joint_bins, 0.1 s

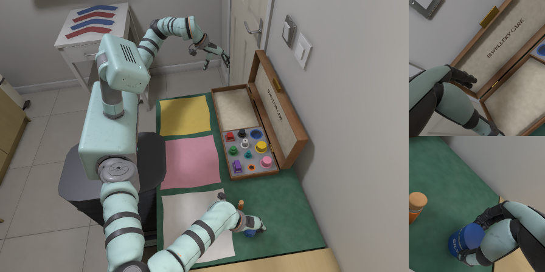R joints 97 104 -97 127 -143 56 -120, 505 -370 39, 0 0 -100, 98 -17 0, 40, tips 13 13 105, 18 66 105, 3 65 105. L joints 93 88 -38 123 122 -113 96, 494 248 263, 0 0 -100, -100 0 0, 81, tips 13 10 103, 18 -89 104, 3 -90 105. Torso joints 128. Base. Camera 374 -582 883, 3 60 -80, 99 -13 -7

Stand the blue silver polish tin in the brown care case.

128 128 128 128 128 128 128 73 129 130 128 128 126 128 128 127 128 128 128 128 128 128 128 128 255 128 128 128 128 128 128 128 128 128 128 128 128 128
